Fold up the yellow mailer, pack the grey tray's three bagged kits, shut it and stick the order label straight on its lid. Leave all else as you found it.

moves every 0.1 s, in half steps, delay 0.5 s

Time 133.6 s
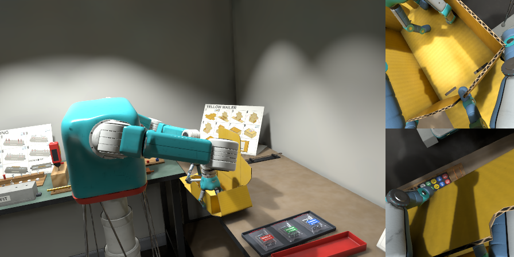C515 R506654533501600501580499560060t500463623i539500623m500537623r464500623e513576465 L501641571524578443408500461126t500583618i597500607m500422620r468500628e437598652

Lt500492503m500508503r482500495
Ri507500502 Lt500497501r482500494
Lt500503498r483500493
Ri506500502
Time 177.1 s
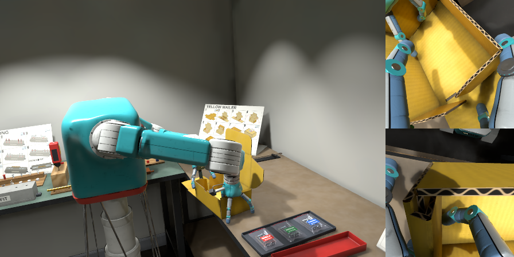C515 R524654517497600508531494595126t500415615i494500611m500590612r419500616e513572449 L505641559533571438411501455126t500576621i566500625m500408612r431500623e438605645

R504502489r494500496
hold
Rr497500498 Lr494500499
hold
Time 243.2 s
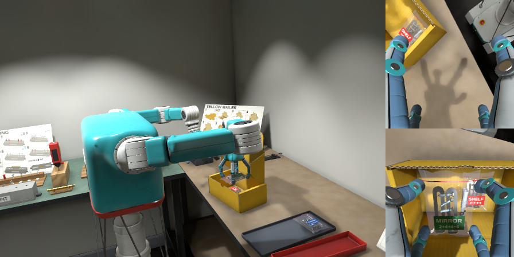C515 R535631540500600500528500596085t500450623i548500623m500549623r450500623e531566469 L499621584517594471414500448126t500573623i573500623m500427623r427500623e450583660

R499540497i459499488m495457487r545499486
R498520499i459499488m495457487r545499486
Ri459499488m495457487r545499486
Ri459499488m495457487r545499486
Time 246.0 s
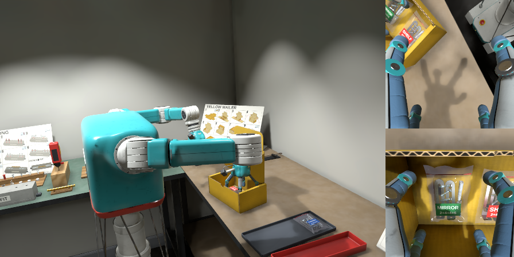C515 R538640539501600500527500596111t500437623i562500623m500562623r438500623e532571469 L499621584517594471414499448126t500573623i573500623m500427623r427500623e450583660

R457478446500536500500
R473486433500538500500
R487492426500538500500
R497494421499538502500e479482423
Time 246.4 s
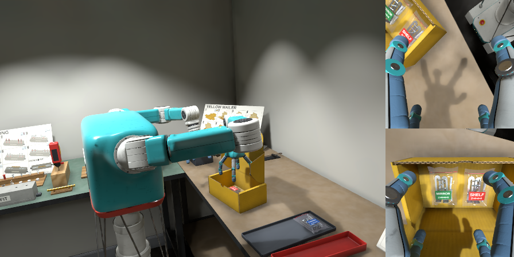C515 R530622539500600500532500595111t500437623i562500623m500562623r438500623e531562467 L499621584517594471414499448126t500573623i573500623m500427623r427500623e450583660

R510494422499538502500e476488421
R525496428500538500500e475494429
R539502436500538500500
R551504443500538500500
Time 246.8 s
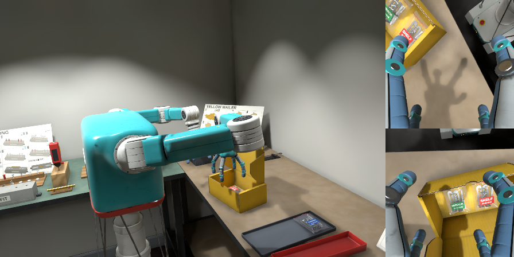C515 R524619525501600500556499583111t500437623i562500623m500562623r438500623e529558454 L499621584517594471414499448126t500573623i573500623m500427623r427500623e450583660

R561506451500538500500
R565508457500538500500
R567510462498538499500
R569512467498538499500
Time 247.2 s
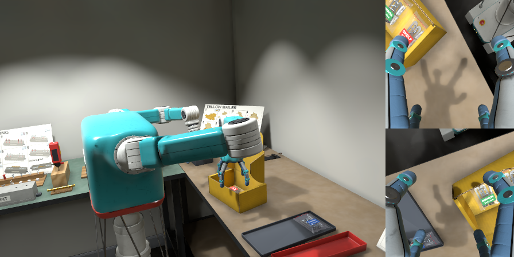C515 R529619510500600500578500563111t500437623i562500623m500562623r438500623e524556438 L499621584517594471414500448126t500573623i573500623m500427623r427500623e450583660

R572512471500538500500
R571512473500536500500
R572510475501536498500
R572510477501538498500
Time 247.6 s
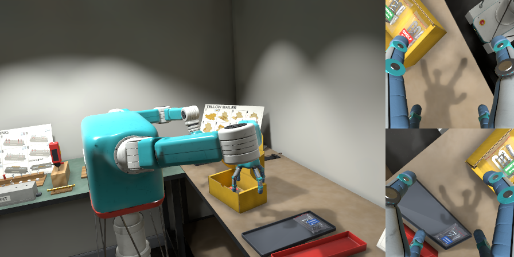C515 R543621500500600500592500538111t500437623i562500623m500562623r438500623e521558432 L499621584517594471414499448126t500573623i573500623m500427623r427500623e450583660

R572512477500538500500e513508522
R574512478498538499500
R574512482499538497500
R574514482501538498500
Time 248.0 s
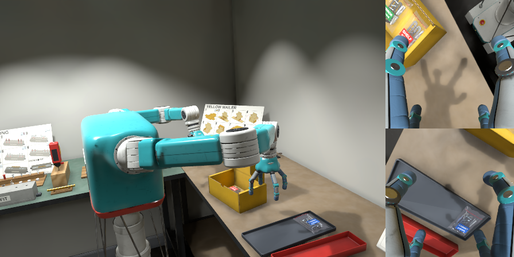C515 R559624494500600500599500511111t500437623i562500623m500562623r438500623e522561433 L499621584517594471414499448126t500573623i573500623m500427623r427500623e450583660

R575512480500538500500
R569510483500534500500
R541506490499522497500
R512500496
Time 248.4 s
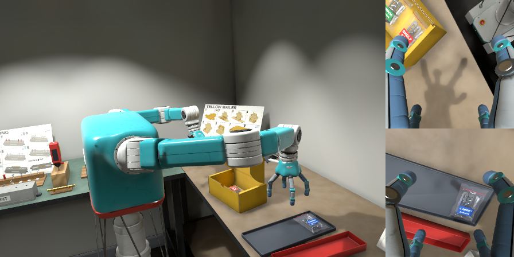C515 R575627489500600500598500482111t500437623i562500623m500562623r438500623e525563439 L499621584517594471414499448126t500573623i573500623m500427623r427500623e450583660

hold
hold
R500536500
R501574498
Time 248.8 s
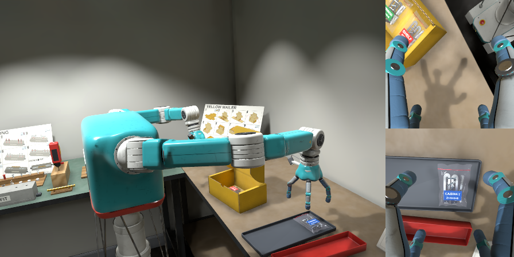C515 R589631486499600500591501459111t500437623i562500623m500562623r438500623e529568448 L499621584517594471414499448126t500573623i573500623m500427623r427500623e450583660

R499584497
R498568499e501532509
R498550499e504522512
R497536501
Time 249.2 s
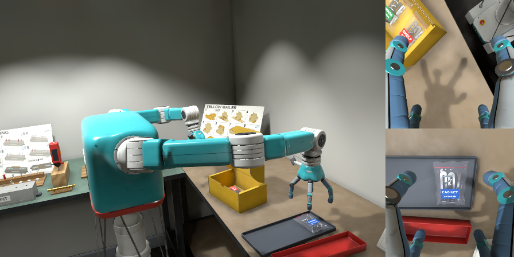C515 R589633486500600500591500459111t500437623i562500623m500562623r438500623e529569448 L499621584517594471414500448126t500573623i573500623m500427623r427500623e450583660

R498530499
R498524499
R498512499
hold
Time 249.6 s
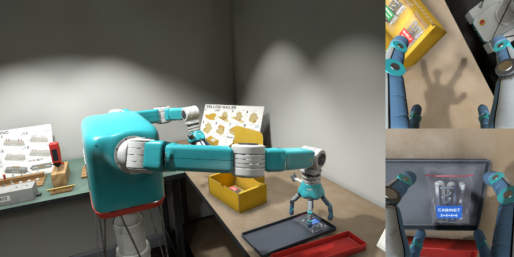C515 R590649486500600500591500459111t500437623i562500623m500562623r438500623e529577450 L499621584517594471414499448126t500573623i573500623m500427623r427500623e450583660

R498506499499498502500
hold
hold
R496504499500500500500
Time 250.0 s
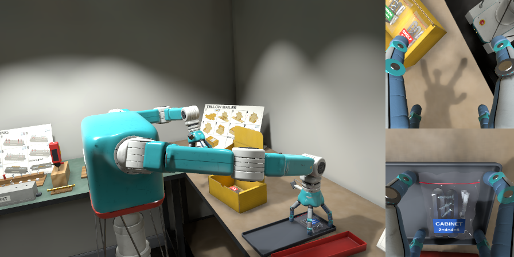C515 R590654486501600500591499459111t500437623i562500623m500562623r438500623e529580451 L498621584517594471414500448126t500573623i573500623m500427623r427500623e450583660

Ri499500500m500501500
R498502499500500500500
hold
hold
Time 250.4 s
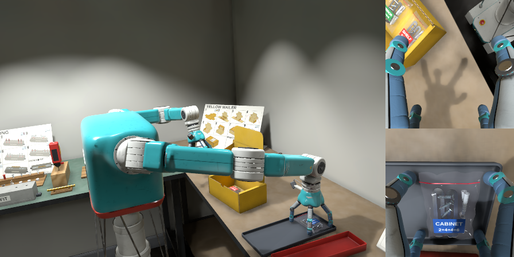C515 R590654486501600500591499459111t500437623i562500623m500562623r438500623e529580451 L498621584517594471414500448126t500573623i573500623m500427623r427500623e450583660

Rt500505500i495500500m500495500r505500500
hold
Ri495500500m500495500
Rt500503500i494500500m500495500r506500500
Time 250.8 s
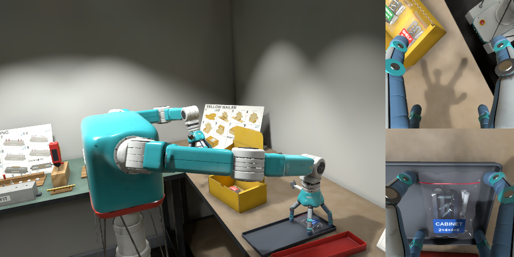C515 R590654486501600500591499459111t500437623i562500623m500562623r438500623e529579451 L498621584517594471414499448126t500573623i573500623m500427623r427500623e450583660

Rt500503500i494500500m500494500r506500500
Rt500503500i494500500m500494500r506500500
Rt500503500i494500501m500494501r502500501
Rt500501500i496500501m500496501r505500501
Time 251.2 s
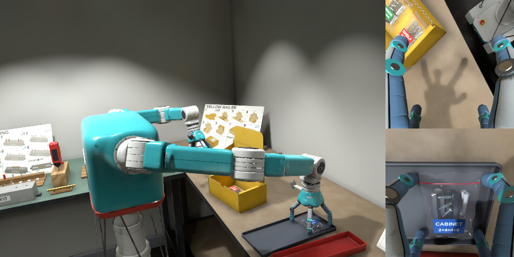C515 R590654486501600500591499459105t500441623i559500623m500559623r440500623e529579451 L499621584517594471414499448126t500573623i573500623m500427623r427500623e450583660

Rt500504501i490500501m500490501r511500501
Rt500509500i485500500m500485500r517500500
Rt500510501i483500500m500484500r518500500
hold
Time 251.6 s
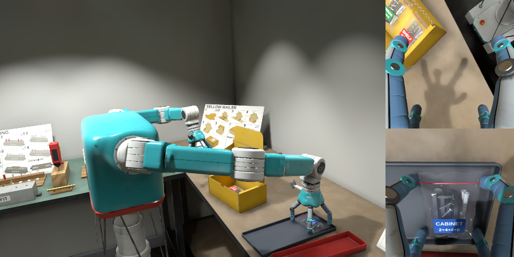C515 R590654486501600500591499459100t500443623i555500623m500556623r443500622e529579451 L499621584517594471414499448126t500573623i573500623m500427623r427500623e450583660

Ri485500500m500485500
R496504499
hold
Rt500517499i473500497m500473497r529500497
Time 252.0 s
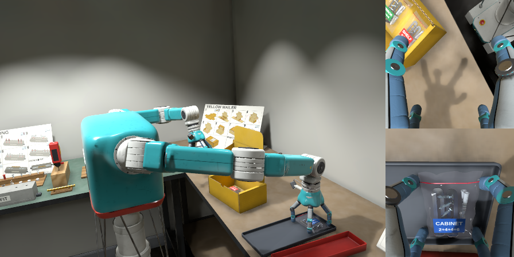C515 R590654486501600500591499459096t500444623i553500623m500554623r445500623e529579451 L499621584517594471414499448126t500573623i573500623m500427623r427500623e450583660

Rt500530496i457500490m500457490r545500490
R496494499t500533494i452500486m500452486r549500487
R496478499t500532495m500453487
R498466499t500526496i461500489m500461489r542500489
R500448500t500527496i460500489m500459489r543500489
R498440499t500528496i459500488m499458488r544500488
R498440499t500529495i458500487m499457487r545500487
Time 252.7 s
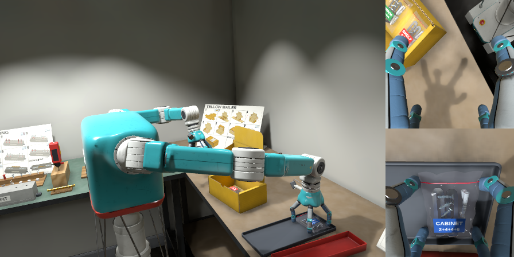C515 R590653486502600500591499459090t500447623i550500623m500550623r448500623e529579450 L498621584517594471414500448126t500573623i573500623m500427623r427500623e450583660

R498454499
R498476499
hold
hold
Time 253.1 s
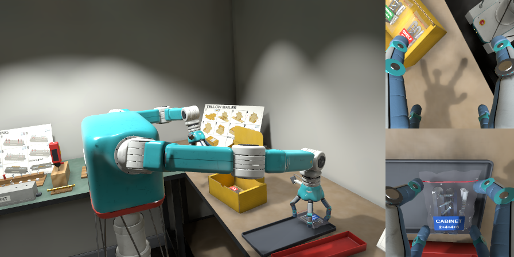C515 R589645486501600500591499459086t500449623i548500623m500548623r450500623e529574449 L499621584517594471414499448126t500573623i573500623m500427623r427500623e450583660

hold
R468494515500484500500
R441488530498468499500e489476470
R428484534498462499500
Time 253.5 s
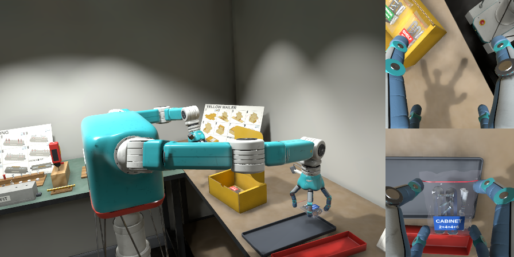C515 R589638486501600500591499459086t500450623i548500623m500548623r450500623e529572448 L499621584517594471414499448126t500573623i573500623m500427623r427500623e450583660

R426484533500462500500i457499486m499457486
R427482531502462501500i457499486m499457486
R427478527500462500500i457499486m499457486
R426474518499462502500i457499486m499457486
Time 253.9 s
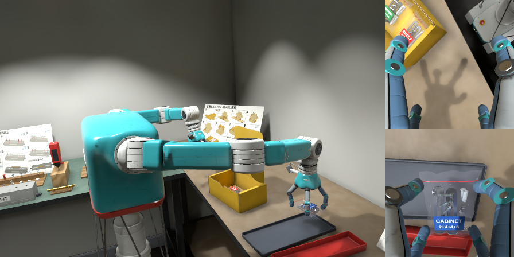C515 R582637490501600500596499474085t500450623i548500623m500548623r450500623e528569445 L499621584517594471414499448126t500573623i573500623m500427623r427500623e450583660

R425474511499462502500i457499486m499457486r545499486
R425472504499462502500i457499486m499457486r545499486
R424472502500464500500i457499486m498457486r545499486
R423476508500464500500i457499486m498457486r545499486e487476484
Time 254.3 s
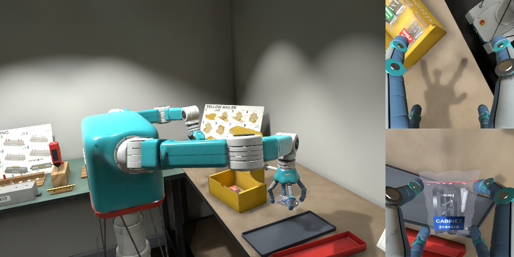C515 R568634496502600500600498499085t500450623i548500623m500548623r450500623e525565439 L499621584517594471414499448126t500573623i573500623m500427623r427500623e450583660

R424482517499462502500i457499486m498457486r545499486e494484493
R428486529499462502500i457499486m498457486r545499486e502492505
R433490538499462502500i457499486m498457486r545499486
R439492549499462502500i457499486m498457486r545499486
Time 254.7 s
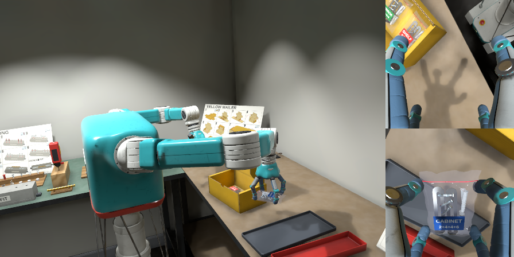C515 R552629497501600500596499527085t500450623i548500623m500548623r450500623e522562433 L499621584517594471414499448126t500573623i573500623m500427623r427500623e450583660

R445494557501462503500i457499486m498457486r545499486
R453498563502462501500i457499486m498457486r545499486
R462498567500464500500i457499486m498457486r545499486
R473498573500464500500i457499486m498457486r545499486
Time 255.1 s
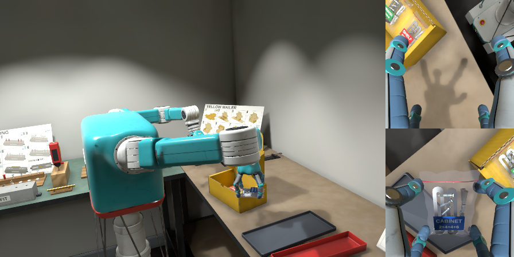C515 R536626503501600500585499553085t500450623i548500623m500548623r450500623e522559434 L499621584517594471414499448126t500573623i573500623m500427623r427500623e450583660

R482500577500462500500i457499486m498457486r545499486
R493500577500462500500i457499486m498457486r545499486e516506578
R504500577500462500500i457499486m498457486r545499486e511504580
R514500577502462501500i457499486m498457486r545499486
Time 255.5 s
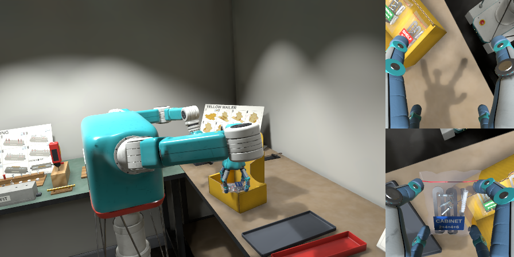C515 R526626517500600500567500574085t500450623i548500623m500548623r450500623e527560446 L499621584517594471414499448126t500573623i573500623m500427623r427500623e450583660

R519500570502466501500i457499486m498457486r545499486
R513498542500480500500i457499486m498457486r545499486
R504498512i457499486m497457486r545499486
Ri457499486m497457486r545499486
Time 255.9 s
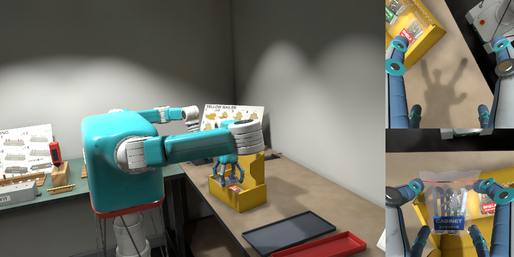C515 R524626534500600500543500590085t500450623i548500623m500548623r450500623e531562463 L499621584517594471414499448126t500573623i573500623m500427623r427500623e450583660

Ri457499486m497457486r545499486
Ri457499486m497457486r545499486
Ri457499486m497457486r545499486
R510508506i457499486m497457486r545499486
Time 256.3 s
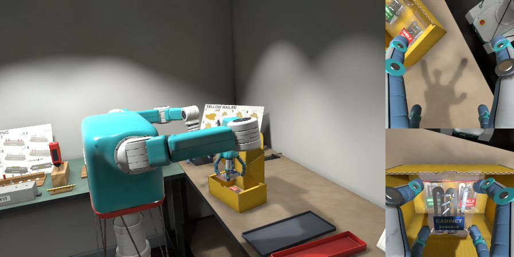C515 R527627543500600500528500596085t500450623i548500623m500548623r450500623e531564472 L499621584517594471414499448126t500573623i573500623m500427623r427500623e450583660

R533530520500498500500i457499486m497457486r545499486
R538558524i457499486m497457486r545499486
R522578515i457499486m497457486r545499486
R505578504i457499486m497457486r545499486
R498562499i457499486m497457486r545499486
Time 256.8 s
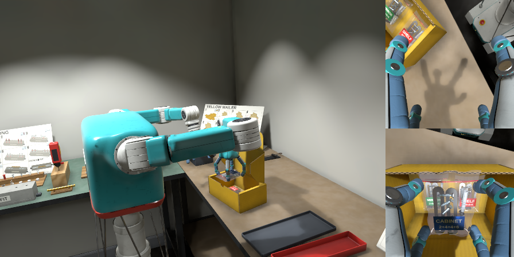C515 R528627543500600500528500596085t500450623i548500623m500548623r450500623e531564473 L499621584517594471414499448126t500573623i573500623m500427623r427500623e450583660

R498538499i457499486m497457486r545499486e499518504
R500514500i457499486m497457486r545499486
Ri457499486m497457486r545499486
Ri457499486m497457486r545499486
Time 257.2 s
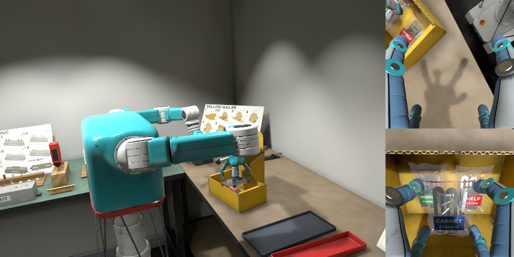C515 R534641547499600499527501596085t500450623i548500623m500548623r450500623e531574477 L499621584517594471414499448126t500573623i573500623m500427623r427500623e450583660

R498498499i457499486m497457486r545499486
Rt500515499i477499496m498477497r524499497
Rt500499500i500500501m500500501r500500501
Rt500499500i502500500m500501500r499500500
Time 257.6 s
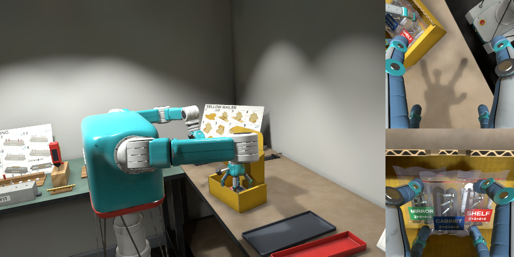C515 R534648547500600500527500596085t500450623i548500623m500548623r450500623e531576478 L499621584517594471414499448126t500573623i573500623m500427623r427500623e450583660

Rt500498500i503500500m500502500r498500500
Rt500497500i503500500m500503500r497500500
Rt500493500i508500500m500508500r493500500
Rt500488500i514500500m500514500r487500500
Rt500491499i511500499r490500499
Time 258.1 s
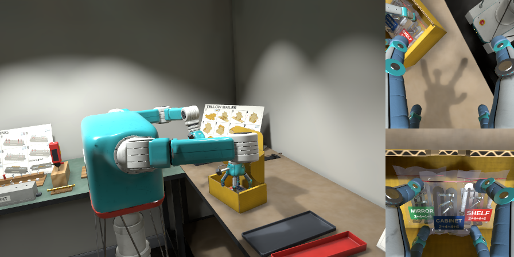C515 R534648547500600500527500596090t500447623i550500623m500551623r447500623e531576478 L499621584517594471414499448126t500573623i573500623m500427623r427500623e450583660

Rt500497500i505500500m500505500r497500500
Rr501500500
Ri499500500m500499500
Rt500501500m500499500
hold
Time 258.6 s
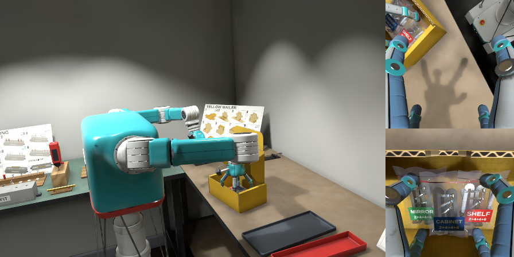C515 R534648547500600500527500596113t500437623i562500624m500563623r436500623e531576478 L499621584517594471414499448126t500573623i573500623m500427623r427500623e450583660

hold
R498482499
R498458499
R498432499
R497414497
R488406493
R474408485e497446480
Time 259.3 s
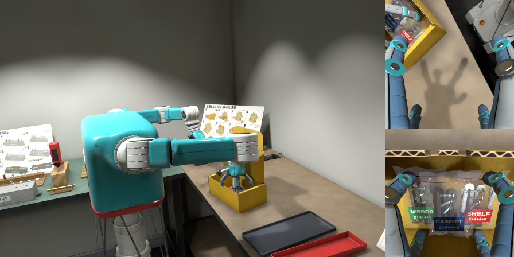C515 R534648547500600500527500596112t500438623i562500623m500563623r437500623e531576478 L499621584517594471414499448126t500573623i573500623m500427623r427500623e450583660

R472432484e497454481
R484466491e498480488
hold
hold
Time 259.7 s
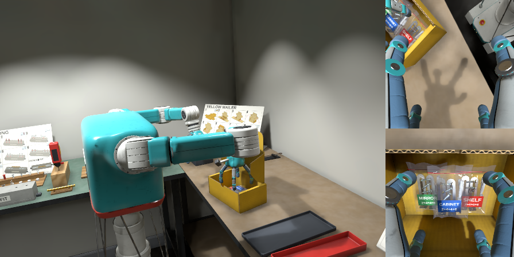C515 R534633547500600500527500596112t500438623i562500623m500563623r437500623e531567475 L499621584517594471414499448126t500573623i573500623m500427623r427500623e450583660

hold
R498492499e501508496 L498492499
R498478499e503520499 L498478499e500498496
R500462500e503522499 L498462499e499492493
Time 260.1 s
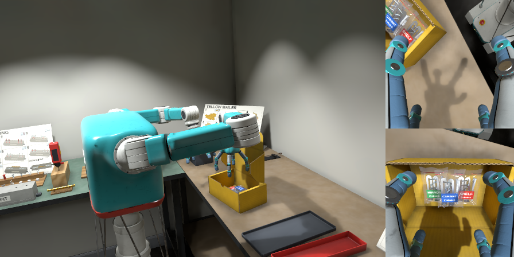C515 R529622545500600500527500596112t500438623i562500623m500563623r437500623e531561473 L498621584517594471414499448126t500573623i573500623m500427623r427500623e450583660

R498456499e500514500 L498454499e499482493
R497458501e497508501 L498458499e498478495
R498472499e497516503 L496472499e499490493
Re497524503 L498488499e500504496
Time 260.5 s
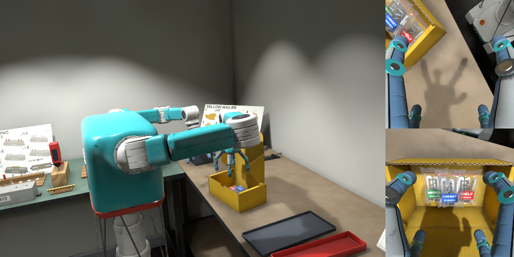C515 R530621545500600500527500596112t500438623i562500623m500563623r437500623e531563473 L499620584517594471414500448126t500573623i573500623m500427623r427500623e450582660

Le501508496
hold
hold
hold
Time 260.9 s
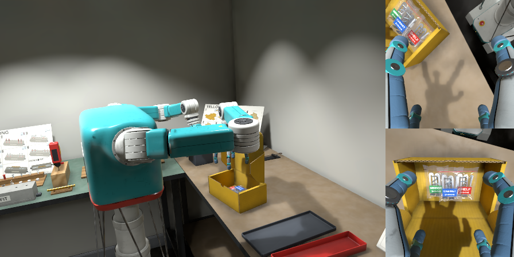C515 R530612545500600500527500596112t500438623i562500623m500563623r437500623e531566473 L498612584517594471414500448126t500573623i573500623m500427623r427500623e450579658

R496460509504500495500t500505500i495500500m500495500r505500500 L532506517491490496500
R495424517506500490500t500511500i488500500m500489500r512500500 L564516534481480493500
R495410522507500488500i488500500m500489500e500436517 L576520541478476491500
R495412522507500488500t500508500i489500500m500489500r511500500e496424516 L578520538478476491500
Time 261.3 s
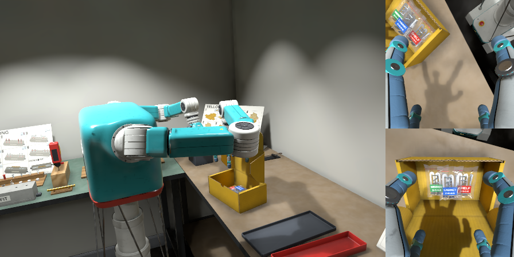C515 R530612545500600500527500596112t500438623i562500623m500563623r437500623e531568473 L499611584517594471414499448126t500573623i573500623m500427623r427500623e450580658

R500412522507502488500i488500500m500489500r512500500 L580518532477476493500
R505414526506500490500t500504500i488500500m500488500r512500500 L579518530476476495500
R518424535504500489500t500506500i488500500m500488500r512500500 L576520524474478494500
R533436541505500487500t500508500i489500500m500488500r512500500 L575520517474478494500
